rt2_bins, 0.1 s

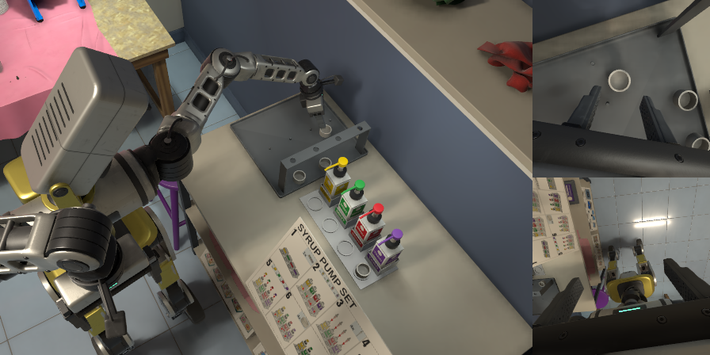R 340 -25 587, 0 0 -100, 0 -100 0, 110. L -5 783 92, 22 26 -94, 78 -63 1, 54. Base. Camera 642 -20 1302, -40 36 -84, 62 78 4

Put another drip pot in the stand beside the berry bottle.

0 128 128 128 128 128 128 0 129 130 124 128 128 128 131 128 128 128
